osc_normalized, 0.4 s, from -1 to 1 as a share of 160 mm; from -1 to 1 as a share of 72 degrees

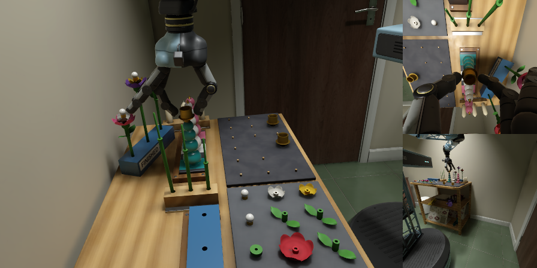R 154 800 985, 2 5 -100, 36 93 5, 36, tips 0 -30 176, 30 123 158, 0 29 178, -30 125 157. Base. Camera -502 951 1252, 86 -24 -46, -32 -94 -10

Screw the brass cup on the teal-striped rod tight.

[0.001, 0.002, 0.003, 0.000, 0.000, -0.004, 0.68, 0.000, 0.042, 0.001, 0.000, 0.000, 0.000, 0.000, -0.042, -0.001, 0.000, 0.000, 0.000, 0.000, 0.000, 0.000]
